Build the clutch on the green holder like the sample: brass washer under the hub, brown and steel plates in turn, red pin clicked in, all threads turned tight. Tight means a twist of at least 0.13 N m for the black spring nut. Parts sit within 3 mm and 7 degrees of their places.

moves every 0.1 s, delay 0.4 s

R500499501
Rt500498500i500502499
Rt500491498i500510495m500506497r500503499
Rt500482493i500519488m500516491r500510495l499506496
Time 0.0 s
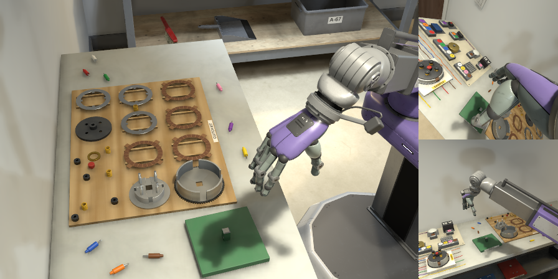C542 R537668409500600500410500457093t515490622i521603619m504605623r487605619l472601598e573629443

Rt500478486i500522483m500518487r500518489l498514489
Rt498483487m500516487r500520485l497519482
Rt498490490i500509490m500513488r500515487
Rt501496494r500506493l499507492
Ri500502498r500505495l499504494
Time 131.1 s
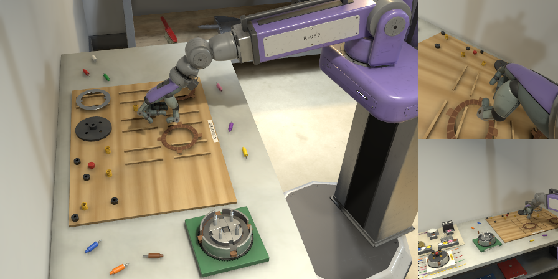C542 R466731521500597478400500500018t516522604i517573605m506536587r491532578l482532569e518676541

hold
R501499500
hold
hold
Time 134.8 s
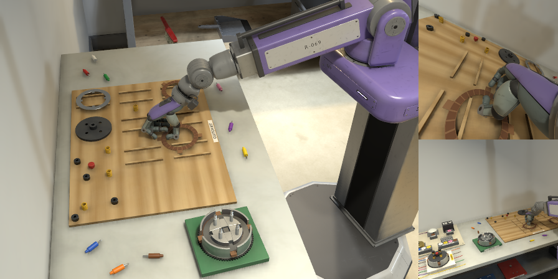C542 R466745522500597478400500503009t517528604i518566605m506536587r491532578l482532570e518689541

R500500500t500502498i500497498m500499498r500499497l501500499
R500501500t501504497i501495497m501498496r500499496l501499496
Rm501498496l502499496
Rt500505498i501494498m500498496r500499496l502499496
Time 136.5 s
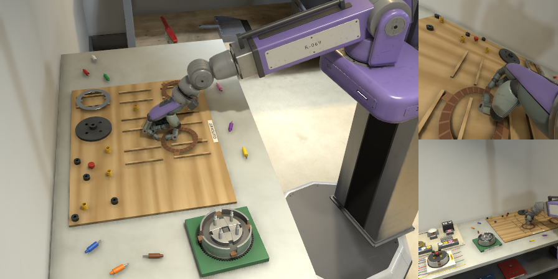C542 R466745522499597478400500503001t519531605i519562605m507532572r492529566l483531557e518690541

R500495501
R500492500
R500489500
R500485500
R499479499
R499470497500499500500
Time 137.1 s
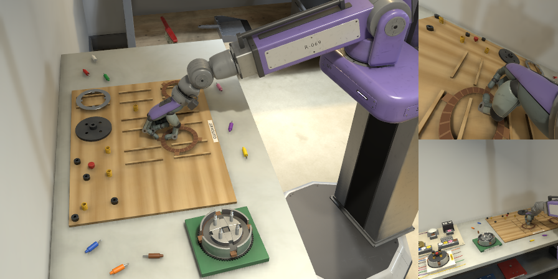C542 R466744522500597478400500503001t519531605i519562605m507533571r492529565l483531557e518689541

R499462493
R502454485500498500500
R506450476500497500500
R512456461500496500500
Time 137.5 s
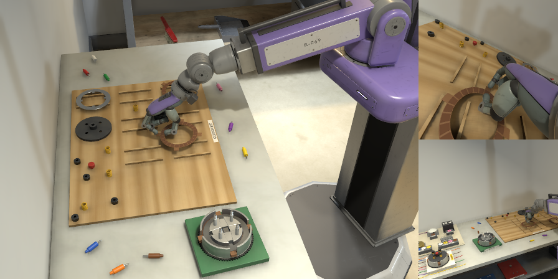C542 R466739522499598478400500503001t519531605i519562605m507533571r492529565l483531557e518685540

R517467449500496500500
R521481439500496500500t497503497m500500499l501500500
R523492435499495500500
R524498434499495500500
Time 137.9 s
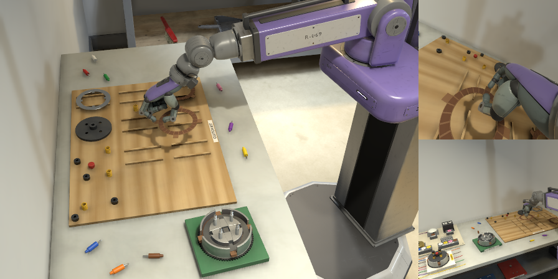C542 R466725518500598478400500501001t519531605i519562605m507533571r492529565l483531557e518671536

R526500435499495500500
R527500435499495500500
R527500435499495500500
R525499434499495500500
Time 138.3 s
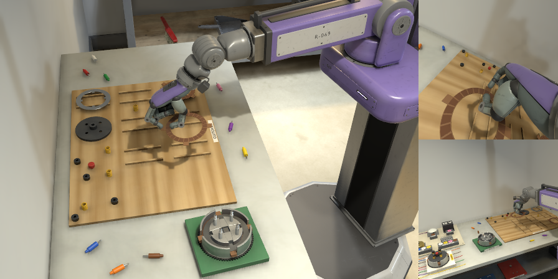C542 R474713494501598479400500495001t518531605i519563605m507533570r492529564l483531556e524664520

R524499434500495500500
R522501436500495499500
R522503439499496499500
R519508447499497500500
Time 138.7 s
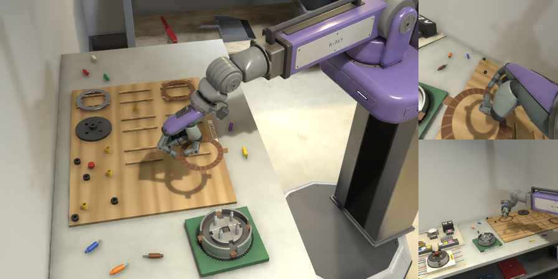C542 R482713472502598479401499489001t518531605i519563605m507533570r492529564l483531556e530664500

R515512457499498500500
R510517472
R505519487
R502514497
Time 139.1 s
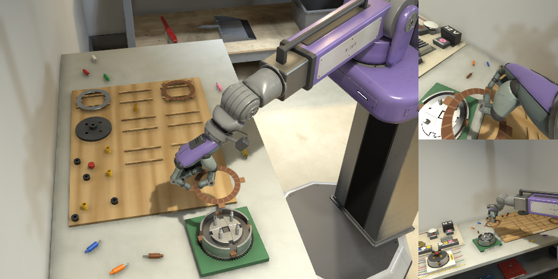C542 R493714442504598480402500482001t518531605i519563605m507533570r492529564l483531556e535664479

R500506500
hold
hold
hold
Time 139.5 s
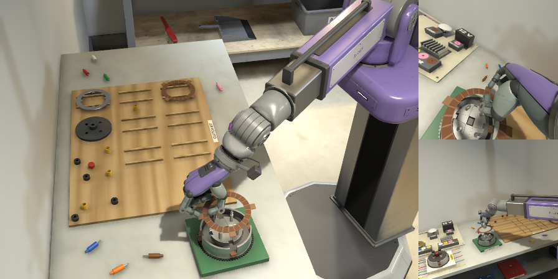C542 R497720430504598479402500481001t518531605i519563605m507533570r492529564l483531556e538670468

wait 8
R500499502
hold
hold
hold
R501499502497497502500
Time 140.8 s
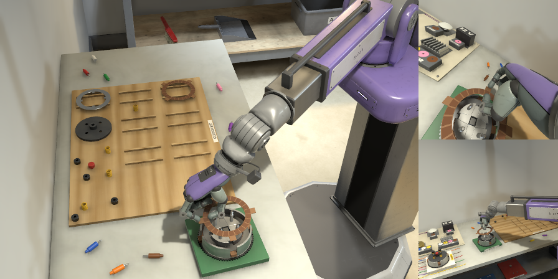C542 R497722429504598479402500481001t518531605i519563605m507533570r492529564l483531556e538671468

R501499502494495503500
R500499503492494504500
R500500503492494504500
R500506502494496503500
R501513501
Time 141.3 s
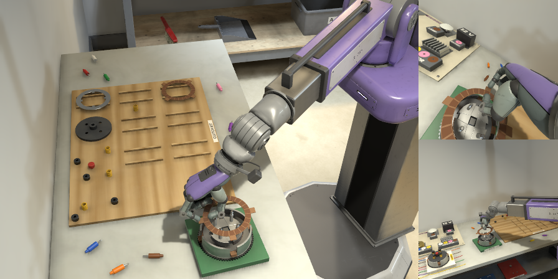C542 R497722429503597477402498478001t518531605i519563605m507533570r492529564l483531556e538672469

R500517501
R500517501
R500517502
R500516501
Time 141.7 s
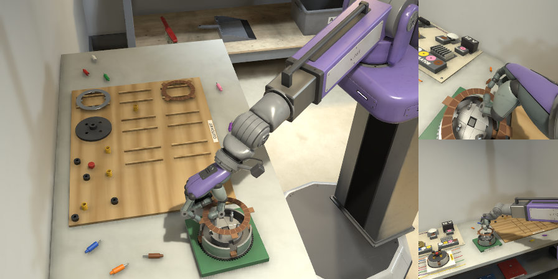C542 R497724430500595469404491473001t517531605i519563605m507533570r492529564l483531556e539675475

R500512502
R500508501
R500503501
R500501501
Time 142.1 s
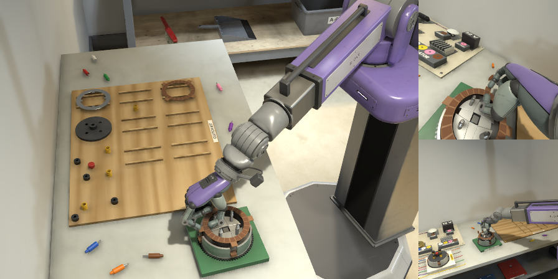C542 R497730429500595468404491473001t517531605i519563605m507533570r492529564l483531556e539681475

hold
hold
hold
hold
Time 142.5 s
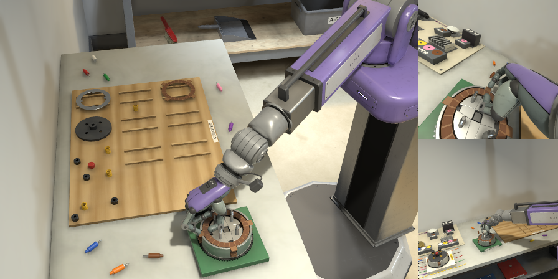C542 R497734429500595468404491473001t517531605i519563605m507533570r492529564l483531556e539685475

hold
Rt499502499i500496499r500500499
Rt501500500i500499500r500500501
Rt500499500i500501500r499500500
Rr500500499
Rt500498500i500502500r500500499
Rt500498500i500502500
Rt500495500i500505500m500500501r500500501l500500501
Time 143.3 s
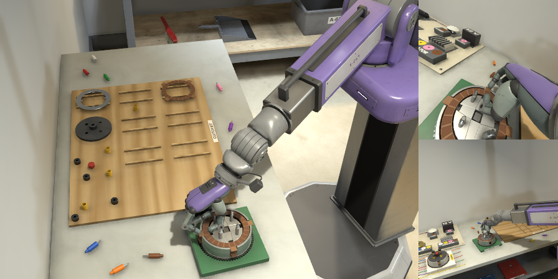C542 R497734430500595468404491473001t518531605i518563605m507533570r492528564l483531556e539685475

Rt498492500i499507500m500501508r500500504l499500505
Rt498492500m500502509r499502509l500499507
Rt499492500m500502509l500501507
Rm500503508r500501505l500501504
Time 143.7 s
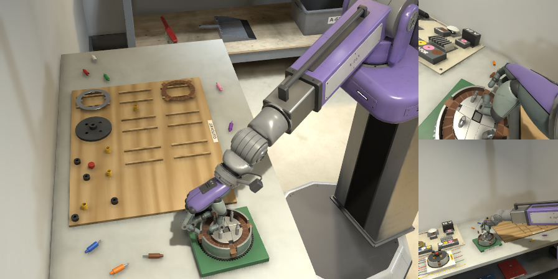C542 R497734430500595468404491473004t518530605i518564605m507533570r492528565l483531556e539685475

Rm499502507r500501503l500500503
Rm499501506r500501503l500500503
Rm500501502r500501503l500501506
Rm500501502
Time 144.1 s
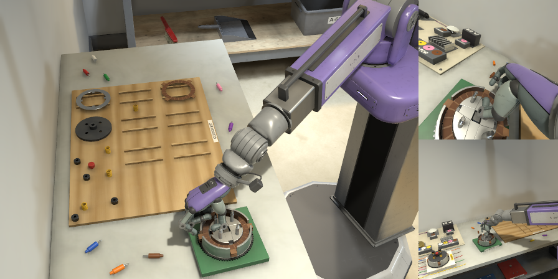C542 R497734430501595468404492473014t517524604i517571605m507534577r492529571l483530562e539684475

Rt500498500l500501502
R501495501m500500501l500501502
R501485501t500499500
R499471503t500501499
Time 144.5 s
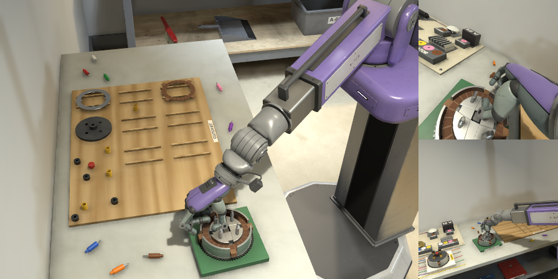C542 R497734430501595468404492473017t517522604i517572605m506536586r491531577l482531567e539684475

R496458506t500502499
R489454516
R478458532500501500500t500501500
R468470546
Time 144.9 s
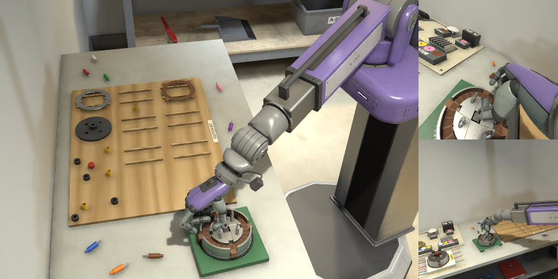C542 R497732430501595469404492473018t517521605i517572605m506536587r492531578l482532570e539683475

R461483554501501499500
R459493556501502499500
R458498558502502500500
R459499558502502500500
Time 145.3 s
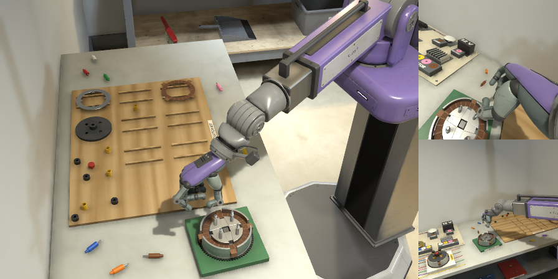C542 R493716435500595468404491473016t517523604i517572605m506536587r492531578l482532570e536670480

R458499558502502500500
R458499558501503499500
R458499558
R458499559502503500500
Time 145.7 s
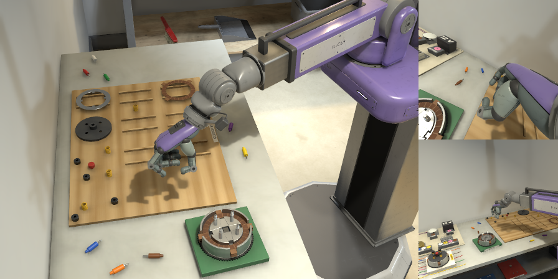C542 R477712457501595470403493475015t517524604i517572605m506536587r492531578l482532570e524666497

R459499557502503500500
R459499557502503499500
R459499557502502499500
R458499558502502500500
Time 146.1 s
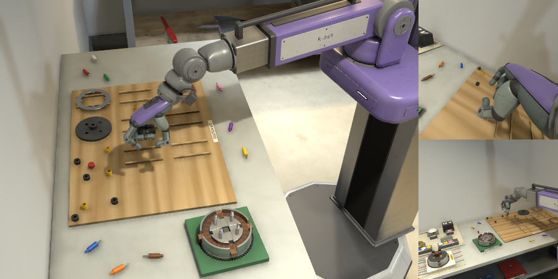C542 R461712479501596471403494477015t517524604i517572605m506536587r492531578l482532570e510665514

R459500558502503500500
R459499558502503500500
R459499558502503499500
R458499557502502499500
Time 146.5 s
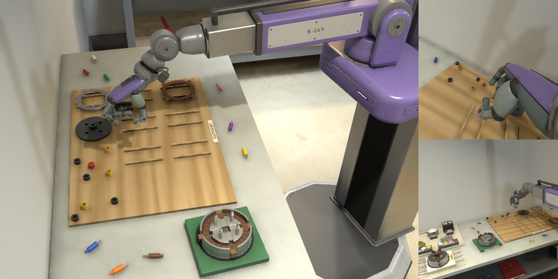C542 R445711502502596473402496480015t517524604i517572605m506536587r492531578l482532570e495664530

R459500557502502499500
R459500557502502500500
R459501557502503500500
R461509554
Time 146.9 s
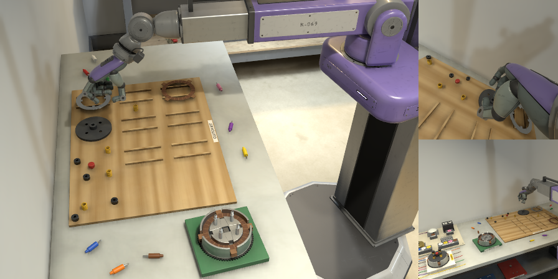C542 R428711524502597475401497484015t517524604i517572605m506536587r492531578l482532570e479664547

R464523551501502500500
R471538541501502500500
R481548528
R490547515501501500500
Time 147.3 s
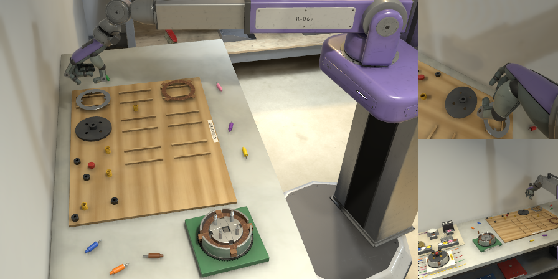C542 R412712547502597477401499486015t517524604i517572605m506536587r492531578l482532570e463664565

R496539506
R500525502
R501513500
R501503500
